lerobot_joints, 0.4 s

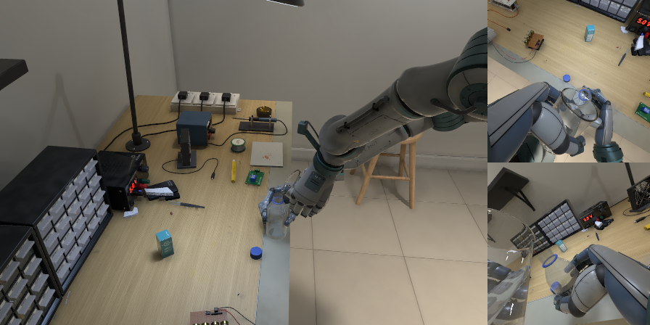R joints 72 12 67 53 46 -28 -50, 629 143 59, -20 92 -32, 98 21 -1, 44, tips 15 14 122, 21 73 123, 4 74 123, -12 75 119, -27 70 107. L joints 140 17 21 108 111 35 -43, 569 117 151, 28 -61 -74, -16 -79 60, 63, tips 15 -9 122, 21 -91 122, 4 -84 123, -13 -85 120, -28 -84 106. Torso joints 790. Camera 287 832 760, 44 -70 -57, -85 -53 0
{"right_j1.pos": 71.9, "right_j2.pos": 12.0, "right_j3.pos": 67.5, "right_j4.pos": 53.1, "right_j5.pos": 46.1, "right_j6.pos": -27.6, "right_j7.pos": -50.4, "right_grip.pos": 48, "right_thumb_x.pos": 15.2, "right_thumb_y.pos": 14.3, "right_thumb_z.pos": 122.3, "right_index_x.pos": 21.3, "right_index_y.pos": 73.0, "right_index_z.pos": 122.7, "right_middle_x.pos": 4.0, "right_middle_y.pos": 74.1, "right_middle_z.pos": 122.7, "right_ring_x.pos": -11.9, "right_ring_y.pos": 75.4, "right_ring_z.pos": 119.3, "right_little_x.pos": -27.5, "right_little_y.pos": 70.1, "right_little_z.pos": 107.5, "left_j1.pos": 139.6, "left_j2.pos": 17.4, "left_j3.pos": 20.8, "left_j4.pos": 107.5, "left_j5.pos": 110.7, "left_j6.pos": 34.7, "left_j7.pos": -42.8, "left_grip.pos": 68, "left_thumb_x.pos": 15.3, "left_thumb_y.pos": -9.0, "left_thumb_z.pos": 122.3, "left_index_x.pos": 21.1, "left_index_y.pos": -90.9, "left_index_z.pos": 122.5, "left_middle_x.pos": 4.1, "left_middle_y.pos": -83.8, "left_middle_z.pos": 123.0, "left_ring_x.pos": -12.5, "left_ring_y.pos": -85.2, "left_ring_z.pos": 119.7, "left_little_x.pos": -27.5, "left_little_y.pos": -84.2, "left_little_z.pos": 105.8, "t1.pos": 790.3}

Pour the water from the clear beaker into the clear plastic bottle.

{"right_j1.pos": 71.9, "right_j2.pos": 12.0, "right_j3.pos": 67.5, "right_j4.pos": 53.2, "right_j5.pos": 46.1, "right_j6.pos": -27.6, "right_j7.pos": -50.5, "right_grip.pos": 31, "right_thumb_x.pos": 14.9, "right_thumb_y.pos": 34.4, "right_thumb_z.pos": 118.3, "right_index_x.pos": 21.0, "right_index_y.pos": 62.0, "right_index_z.pos": 120.9, "right_middle_x.pos": 4.2, "right_middle_y.pos": 67.7, "right_middle_z.pos": 121.2, "right_ring_x.pos": -12.5, "right_ring_y.pos": 72.1, "right_ring_z.pos": 118.6, "right_little_x.pos": -27.9, "right_little_y.pos": 69.3, "right_little_z.pos": 107.5, "left_j1.pos": 137.5, "left_j2.pos": 20.7, "left_j3.pos": 23.2, "left_j4.pos": 104.7, "left_j5.pos": 113.2, "left_j6.pos": 39.6, "left_j7.pos": -50.6, "left_grip.pos": 52, "left_thumb_x.pos": 16.4, "left_thumb_y.pos": -28.1, "left_thumb_z.pos": 120.0, "left_index_x.pos": 21.1, "left_index_y.pos": -86.6, "left_index_z.pos": 123.5, "left_middle_x.pos": 4.3, "left_middle_y.pos": -74.5, "left_middle_z.pos": 121.8, "left_ring_x.pos": -11.9, "left_ring_y.pos": -82.4, "left_ring_z.pos": 119.7, "left_little_x.pos": -27.6, "left_little_y.pos": -83.5, "left_little_z.pos": 105.8, "t1.pos": 790.3}
